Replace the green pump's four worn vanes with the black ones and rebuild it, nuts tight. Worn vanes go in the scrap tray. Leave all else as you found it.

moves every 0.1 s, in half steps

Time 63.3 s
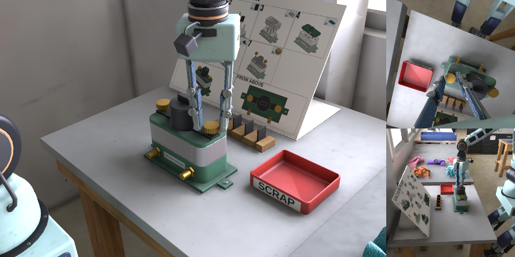C531 R500595418500600500402500520030e433483379

hold
hold
hold
hold
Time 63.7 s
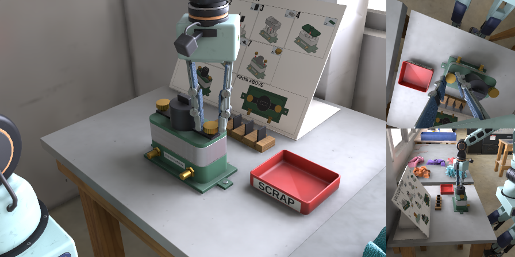C531 R500595418500600500402500520028e433483379

hold
hold
R498500499500478500500
R498500499500452500500
R498500499500420500500
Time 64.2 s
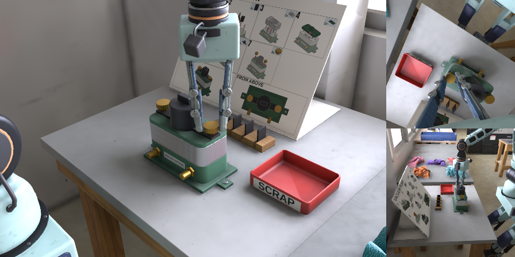C531 R500595418500600500400500503028e433483379

R498500499500396500500
R498500499500386500500
R498500499502382501500
R498500499502384501500
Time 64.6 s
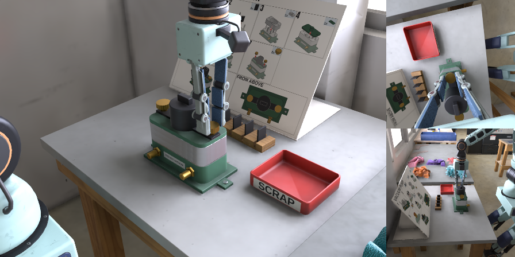C531 R500595418500600500439500421028e434483378

R498500499500384500500
R498500499500384500500
R498500499500384500500
R498500499502384501500
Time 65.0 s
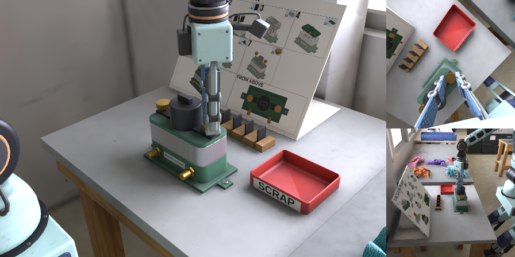C531 R500595418500600500523500403028e434483378

R498500499502384501500
R498500499502384501500
R498500499502382501500
R498500499502384501500
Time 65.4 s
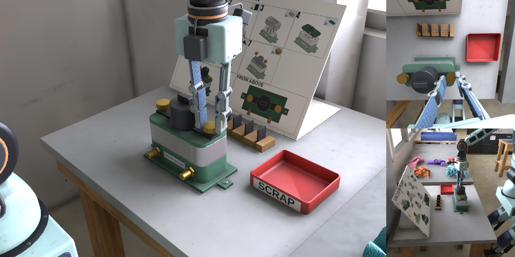C531 R500595418500600499590499456028e435483377

R498500499502384501500
R498500499501384503500
R500500500499384502500
R500500500499382502500
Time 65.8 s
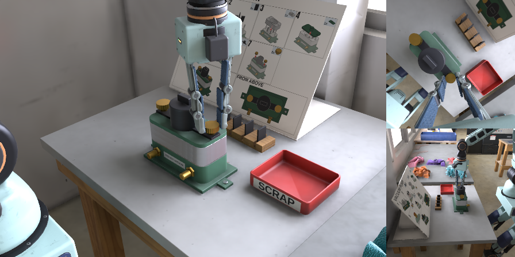C531 R500595418501600500591499541028e435483376

R500500500499382502500
R498500499499384502500
R498500499499384502500
R500500500499384502500
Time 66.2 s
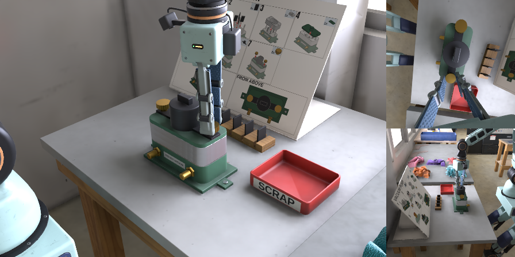C531 R500595418501600500526500597028e435482375

R500500500499388502500
R500500500500410500500
R498500499500436500500
R498500499500466500500
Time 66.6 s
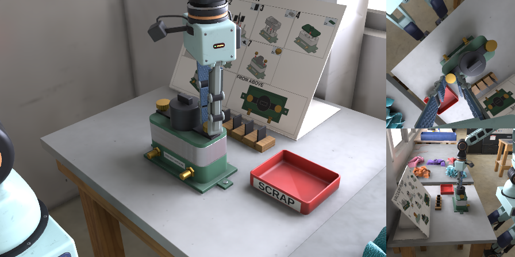C531 R500595418500600501467500594028e435483375

hold
hold
R500500500500524500510
R500500500500550500506
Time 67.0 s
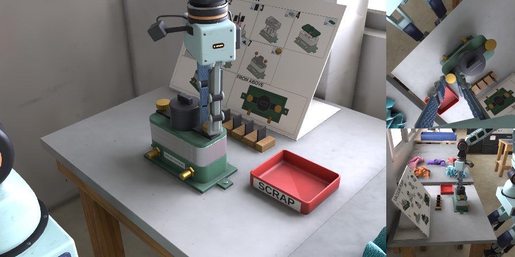C531 R500595418500600500477500597031e435483375

R500500500500578500500
R500500500500598500500
R500500500499610502500
R502498501499610502500
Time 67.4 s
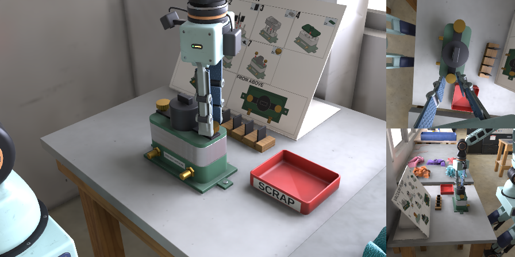C531 R500595418500600500549500587034e435483376

R502500501498610499500
R500500500498610499500
R498500499500610500500
R500500500500610500500
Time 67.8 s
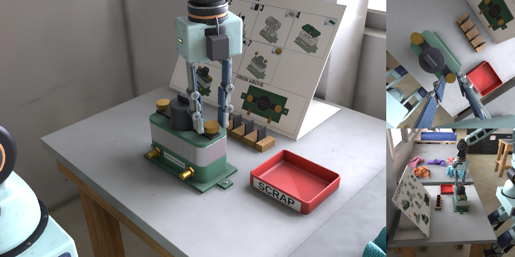C531 R500595418500600500597500522034e435483376

R500500500500612500500
R500500500500610500500
R500500500500610500500
R500500500500610500500
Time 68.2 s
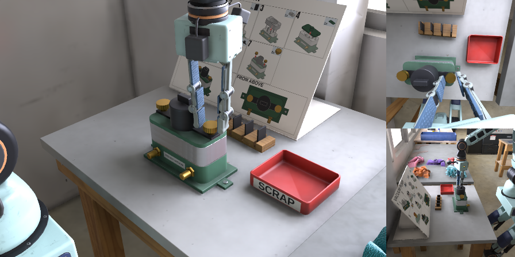C531 R500595418500600500582500443034e435483377

R500500500500610500500
R500500500500612500500
R500500500500612500500
R500500500500610500500
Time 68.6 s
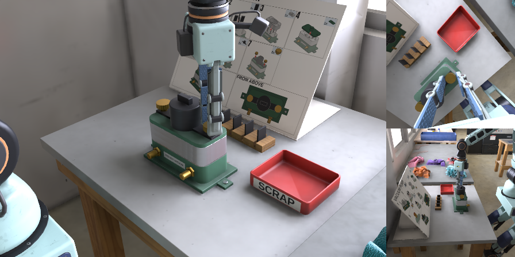C531 R500595418500600500512500401034e435483377

R499500502500610500500
R500500500500610500500
R500500500500610500500
R500500500500612500500
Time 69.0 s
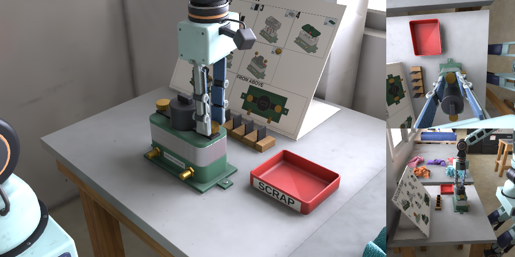C531 R500595418500600500433500425034e434483378

R500500500500610500500e495500508
R500500500500608500500
R499500502500610500500
R501500498500610500500
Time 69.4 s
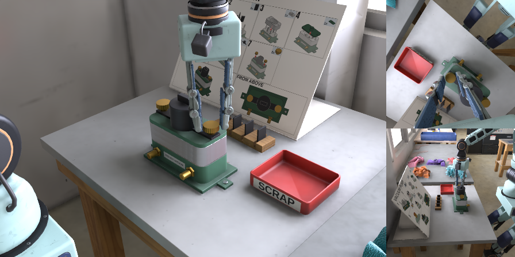C531 R500595418500600500401500489034e433483379

R501500498500610500500
R500500500500606500500
R499500502500584500500
R500500500500556500487
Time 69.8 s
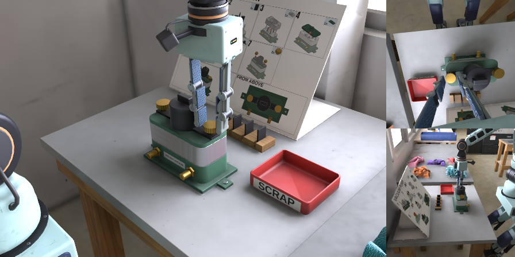C531 R500595418500600501423500564034e433483379

R500500500500510500500
R500500500500464500500
R500500500500422500500
R500500500500396500500
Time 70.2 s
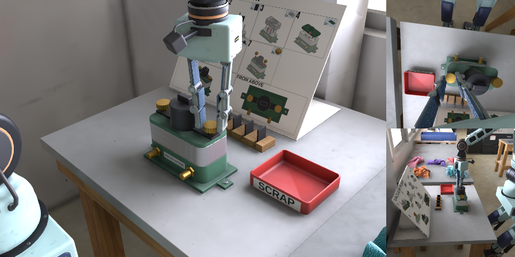C531 R500595418500600501406500533028e433483379

R500500500500386500500
R500500500500382500490
R500500500500382500500
R500500500500382500500
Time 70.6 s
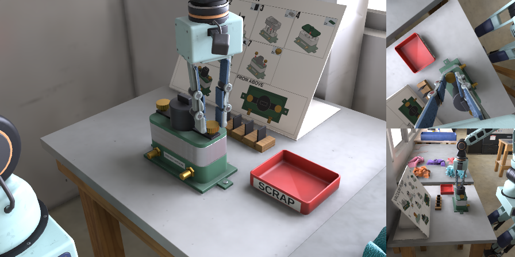C531 R500595418500600500415500448028e434483379

R500500500500384500500
R500500500500384500500
R500500500500382500500
R500500500502384501500
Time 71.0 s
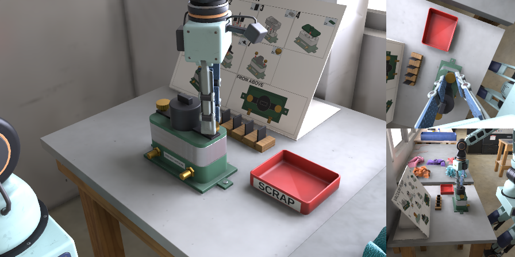C531 R500595418500600500487500401028e434483378

R500500500502384501500
R500500500500384500500
R500500500500384500500
R500500500502382501500
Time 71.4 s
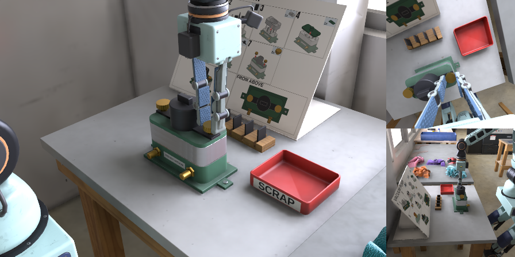C531 R500594418500600499568500427028e435483377

R500500500502382501500
R500500500502382501500
R500500500502382501500
R500500500502382501500
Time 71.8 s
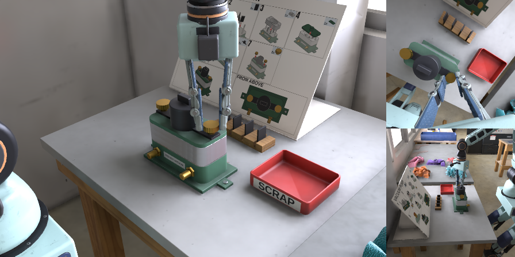C531 R500594418501600499600499507028e435483377

R500500500502384501500
R500500500499382502500
R500500500499382502500
R500500500499386502500
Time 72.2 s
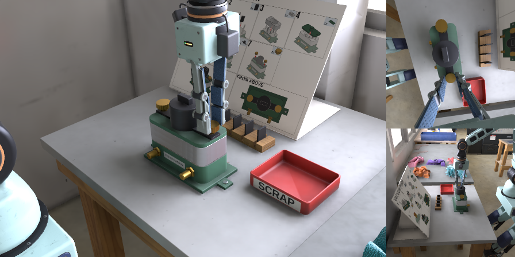C531 R500594418501600500558500582028e435482376

R500500500499410502500
R500500500499438502500
R500500500499468502500
hold
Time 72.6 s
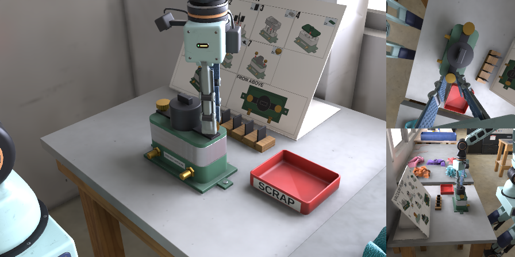C531 R500594418500600500521500598028e435482375

hold
R500500500500522500510
R500500500500548500507
R500500500499580502500
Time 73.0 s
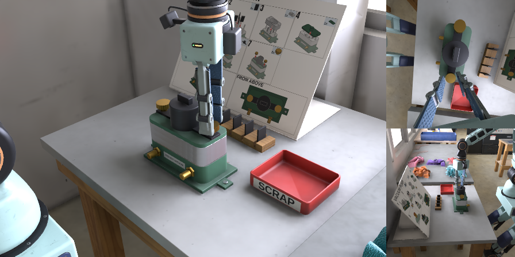C531 R500594418500600500545499589035e435482375

R500500500499604502500
R500500500498616499500
R500500500498616499500
R500500500500618500500
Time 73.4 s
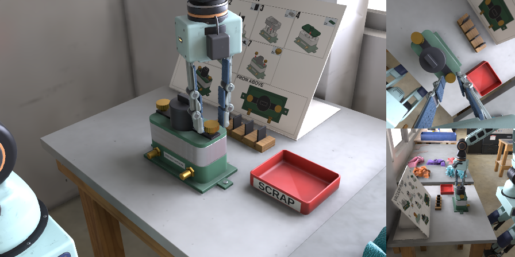C531 R500594418500600499597500524035e435483376

R500500500500616500500
R500500500500618500500
R500500500500618500500
R500500500500618500500
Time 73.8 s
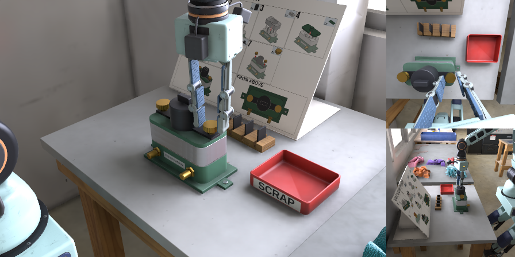C531 R500594418500600500579500439035e435483377

R500500500500618500500
R499500502500616500500
R500500500500616500500
R500500500500618500500
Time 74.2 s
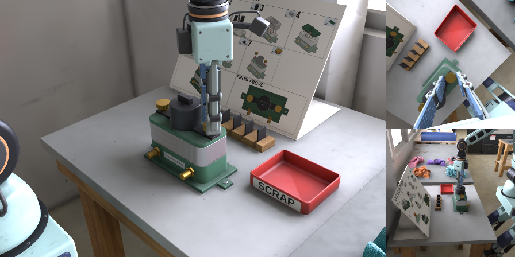C531 R500594418500600500503500400035e434483377

R500500500500618500500
R500500500500616500500
R500500500500616500500
R500500500500616500500
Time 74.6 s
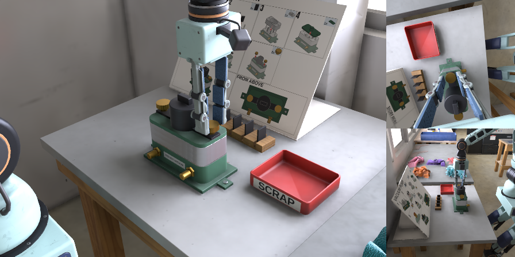C531 R500594418500600500432500427035e434483378

R500500500500618500500
R500500500500618500500
R500500500500618500500
R500500500500616500500
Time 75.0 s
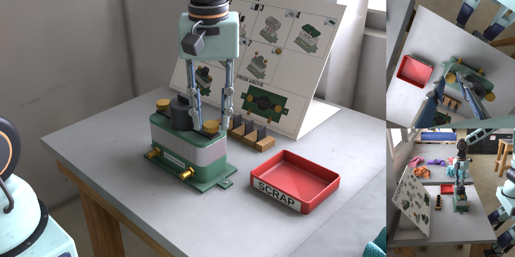C531 R500594418500600501402500518035e434483378

R500500500500612500500e493500510
R500500500500590500500
R499500502498556499486
R501500498500510500500
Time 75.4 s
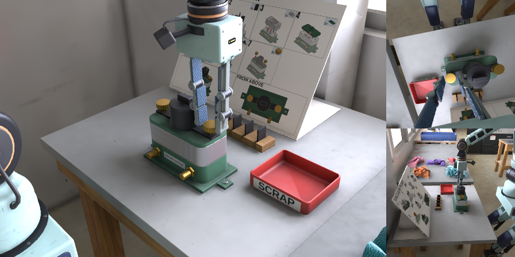C531 R500594418500600500426500567034e433483380

R500500500500464500500
R500500500500424500500
R500500500500394500500
R500500500500384500500
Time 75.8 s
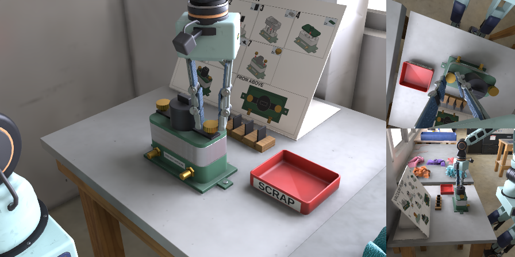C531 R500594418500600500401500512028e433483379

R500500500500384500492
R500500500500382500500
R500500500500382500500
R500500500500382500500
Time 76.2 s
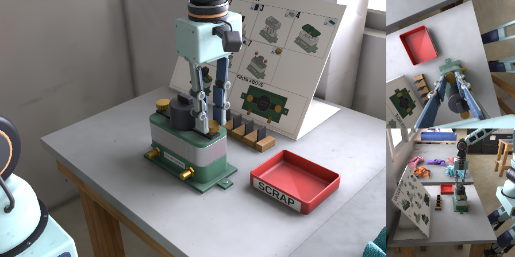C531 R500594418500600500429500430028e434483379

R500500500500384500500
R500500500500384500500
R500500500500384500500
R500500500500384500500
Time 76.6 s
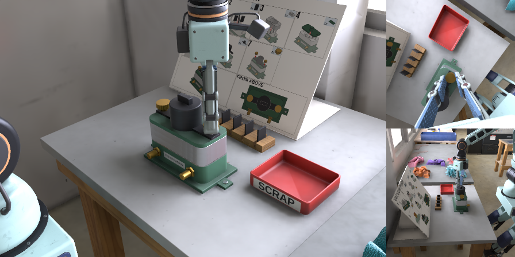C531 R500594418500600500509500400028e434482378

R500500500500384500500
R500500500502382501500
R500500500500382500500
R500500500500382500500
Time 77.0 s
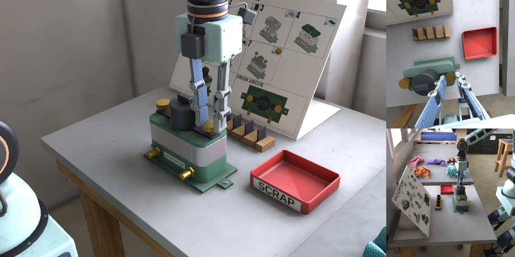C531 R500594418500600500577500436028e434482377

R500500500502384501500
R500500500500384500500
R500500500500384500500
R500500500500382500500
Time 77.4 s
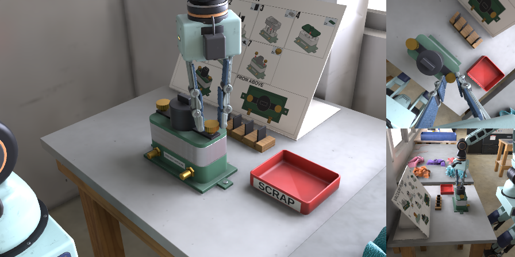C531 R500594418500600500596500529028e435482376

R500500500500384500500
R500500500500384500500
R500500500500388500500
R500500500500408500500
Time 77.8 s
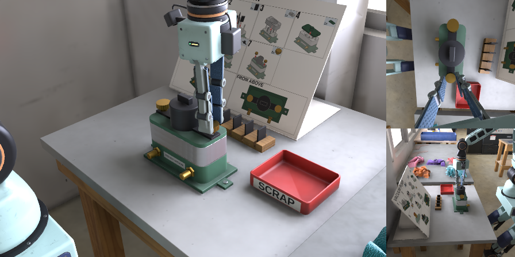C531 R500594418501600500549500587028e435482376

R500500500500438500500
R500500500500468500500
hold
hold
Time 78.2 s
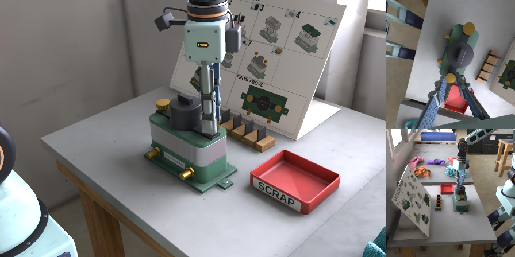C531 R500594418501600500522500598028e435482375

R500500500500522500510
R500500500500548500507
R500500500499580502500
R500500500499604502500
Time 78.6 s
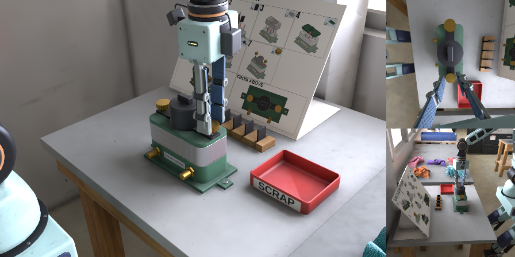C531 R500594418500600500562500578035e435482376

R499500502500614500500
R500500500500616500500
R500500500500618500500
R500500500498618499500
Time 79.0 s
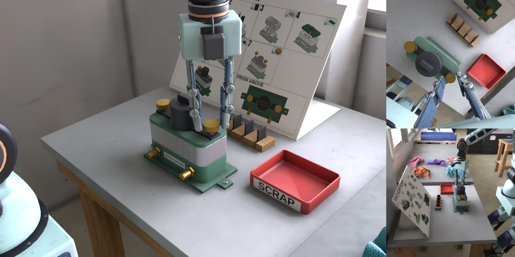C531 R500594418500600500600500501035e435482376

R500500500498616499500
R500500500500616500500
R500500500500618500500
R500500500500618500500
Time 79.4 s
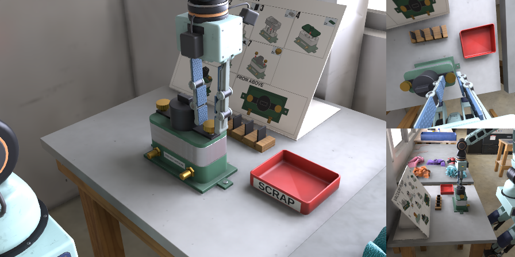C531 R500594418500600499564500423035e435482377

R500500500500618500500
R500500500500616500500
R500500500500616500500
R500500500500616500500
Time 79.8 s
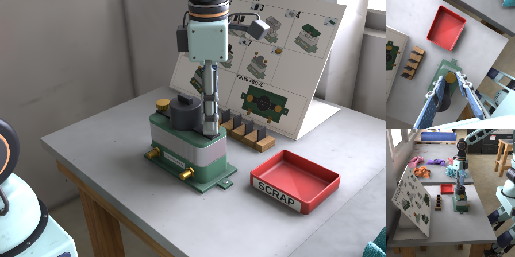C531 R500594418500600500492500400035e434482378

R500500500500618500500
R500500500500618500500
R500500500500616500500
R500500500500616500500
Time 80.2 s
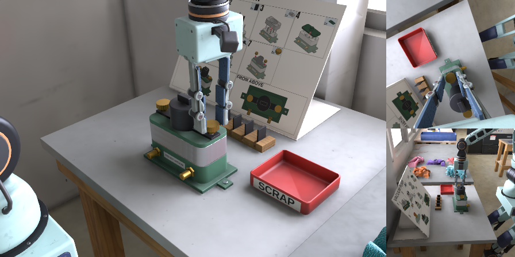C531 R500594418500600500417500444035e434482378

R500500500500618500500
R500500500500616500500
R500500500500618500500
R500500500498612499500
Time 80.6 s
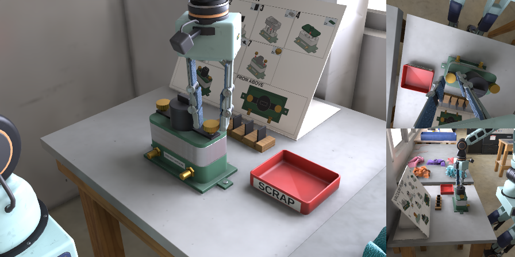C531 R500594418500600501404500528035e433482378

R500500500498590499500
R500500500500558500487
R500500500500510500500
R500500500500464500500
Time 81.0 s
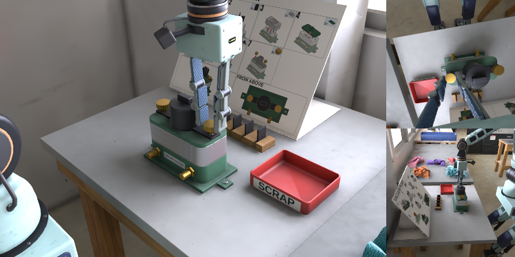C531 R500594418501600500422500563028e433482379

R500500500500422500500
R500500500500396500500
R500500500500386500491
R500500500500384500500
